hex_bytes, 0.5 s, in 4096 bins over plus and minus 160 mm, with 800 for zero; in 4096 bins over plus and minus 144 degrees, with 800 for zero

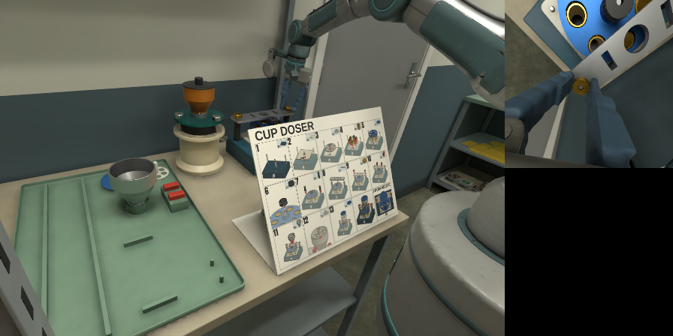R 145 326 1020, -10 99 4, -92 -10 38, 26. Base. Camera 483, 4 50 86, 100 -8 0

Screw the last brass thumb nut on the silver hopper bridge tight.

7F78027F67FC7FC82E8E3800800800
